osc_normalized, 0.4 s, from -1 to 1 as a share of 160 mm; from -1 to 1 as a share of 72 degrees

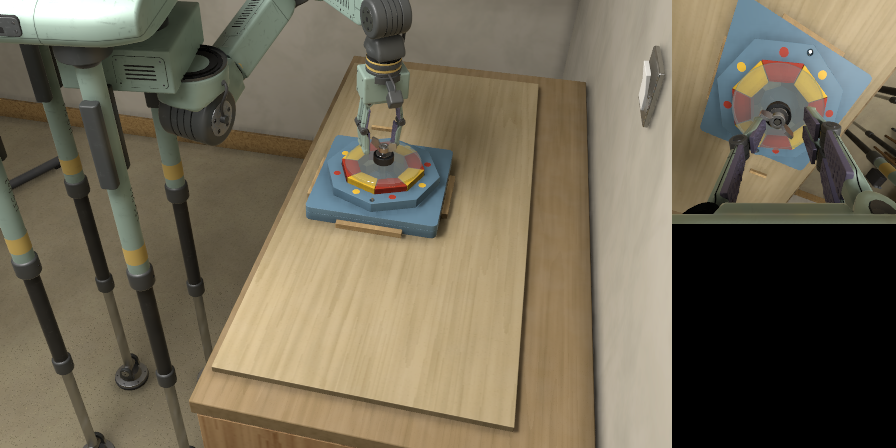R 572 3 995, 0 0 -100, -94 -34 0, 49. Base. Camera 616 -1157 1771, -8 76 -65, 99 11 0

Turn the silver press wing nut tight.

[-0.084, -0.199, 0.001, 0.006, 0.005, 0.157, 0.17, 0.000, 0.000, 0.000]
